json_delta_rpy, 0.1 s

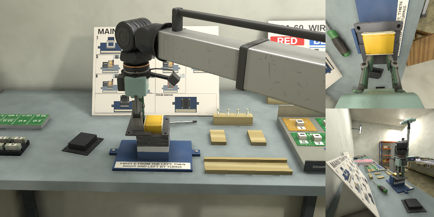R 681 -532 96, 0 0 -100, 0 100 0, 31. Base. Camera 566 285 505, 6 -91 -41, -100 -6 -2

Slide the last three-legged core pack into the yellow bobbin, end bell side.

{"arm": {"grip": 0.48}}
